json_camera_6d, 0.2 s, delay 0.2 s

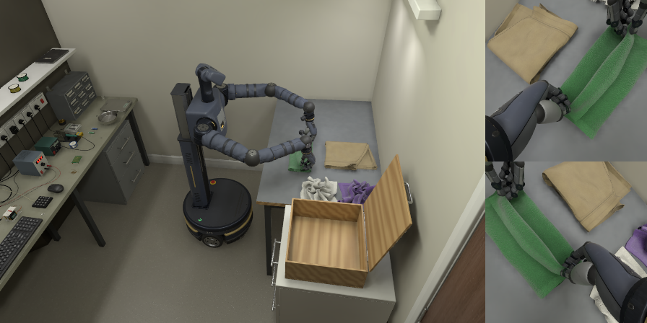R 355 16 2152, -42 61 68, 90 17 40, 1, tips 15 47 124, 18 62 126, 3 64 125, -13 55 122, -27 58 109. L 399 -143 2324, -42 61 67, -77 -63 9, 0, tips 15 -52 122, 20 -66 126, 3 -61 124, -12 -57 122, -28 -59 110. Base. Camera 1517, -7 -74 -67
{"right": {"position": [0.355, 0.016, 2.152], "rotation": [-0.128, -0.775, 0.619, 0.899, 0.172, 0.402], "gripper": 0.001, "thumb": [0.015, 0.047, 0.124], "index": [0.018, 0.062, 0.126], "middle": [0.003, 0.064, 0.125], "ring": [-0.013, 0.055, 0.122], "little": [-0.027, 0.058, 0.109]}, "left": {"position": [0.399, -0.143, 2.324], "rotation": [-0.480, 0.478, -0.736, -0.768, -0.635, 0.089], "gripper": 0.000, "thumb": [0.015, -0.052, 0.122], "index": [0.020, -0.066, 0.126], "middle": [0.003, -0.061, 0.124], "ring": [-0.012, -0.057, 0.122], "little": [-0.028, -0.059, 0.110]}, "base": [0.000, 0.000, 0.000]}

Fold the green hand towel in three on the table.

{"right": {"position": [0.359, 0.019, 2.155], "rotation": [-0.126, -0.777, 0.617, 0.895, 0.180, 0.409], "gripper": 0.000, "thumb": [0.020, 0.083, 0.103], "index": [0.020, 0.036, 0.116], "middle": [0.005, 0.054, 0.120], "ring": [-0.013, 0.055, 0.122], "little": [-0.027, 0.058, 0.109]}, "left": {"position": [0.403, -0.140, 2.326], "rotation": [-0.478, 0.476, -0.738, -0.764, -0.640, 0.082], "gripper": 0.000, "thumb": [0.020, -0.083, 0.103], "index": [0.020, -0.042, 0.117], "middle": [0.004, -0.053, 0.121], "ring": [-0.012, -0.057, 0.122], "little": [-0.028, -0.059, 0.110]}, "base": [0.000, 0.000, 0.000]}
